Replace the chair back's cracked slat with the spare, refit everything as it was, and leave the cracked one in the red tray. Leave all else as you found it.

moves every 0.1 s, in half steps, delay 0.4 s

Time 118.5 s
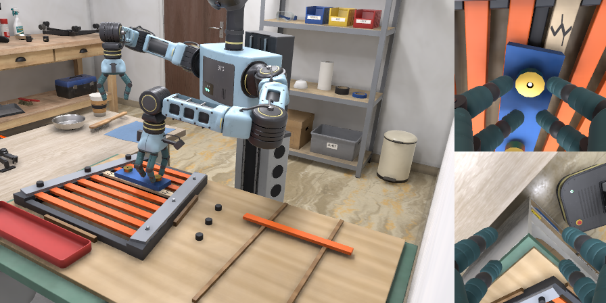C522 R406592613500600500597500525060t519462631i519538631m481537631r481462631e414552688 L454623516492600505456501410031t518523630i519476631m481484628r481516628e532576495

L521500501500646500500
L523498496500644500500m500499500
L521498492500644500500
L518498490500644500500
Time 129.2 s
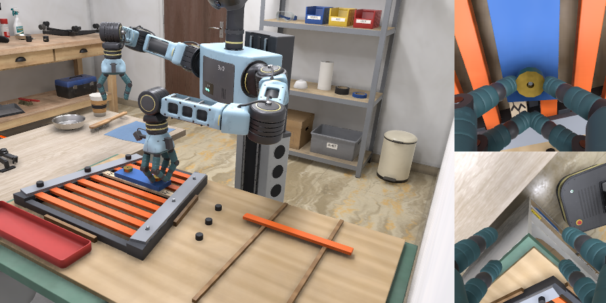C522 R406592613500600500597500525060t519462631i519538631m481537631r481462631e414552688 L462623512508600495549500587019t519518629i519482631m481495625r481504626e531573494

L489496517501352501500
L486496515501354501500
L483496512500354503500
L482496508499354501500
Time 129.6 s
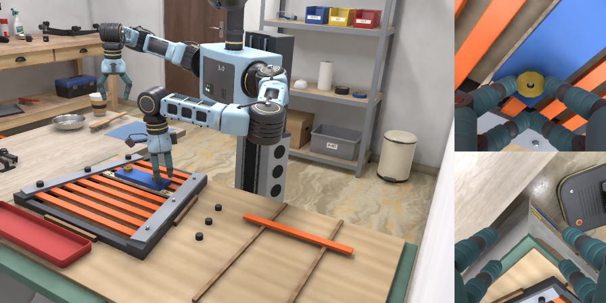C522 R406592613500600500597500525060t519462631i519538631m481537631r481462631e414552688 L463623516510600502469501595019t519518629i519482631m481495625r481504626e531574494

L480496503499354501500
L480496498500354500500
L481496494499354501500
L483496489499352501500
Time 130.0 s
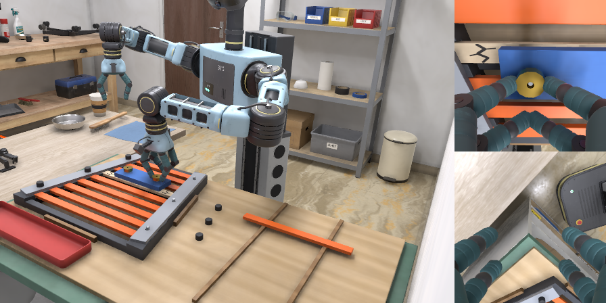C522 R406592613500600500597500525060t519462631i519538631m481537631r481462631e414552688 L460623519504600509409500542019t519518629i519482631m481495625r481504626e531575495

L485496486499352501500t500463475i500550450e504496498
L488496483499352501500
L491496480499354501500
L496496477499354501500
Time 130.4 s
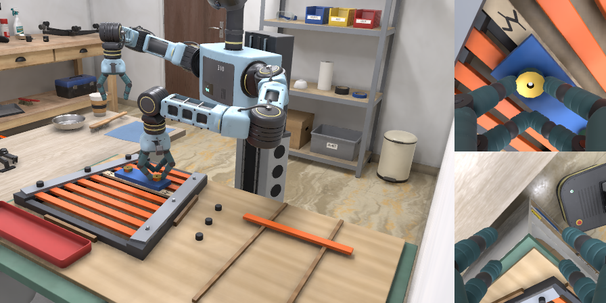C522 R406592613500600500597500525060t519462631i519538631m481537631r481462631e414552688 L456623519496600508412501452019t519518629i519482631m481495625r481504626e532576495

L502496477499354501500
L506496479499354501500
L508496480497362500500
L509496487499400499500
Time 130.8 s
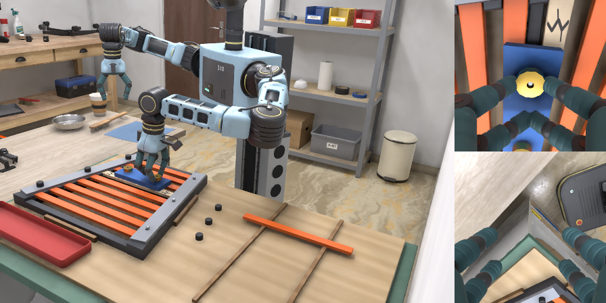C522 R406592613500600500597500525060t519462631i519538631m481537631r481462631e414552688 L454623516492600504467501406019t519518629i519482631m481495625r481504626e532576495

L507496493499444499500
hold
hold
hold
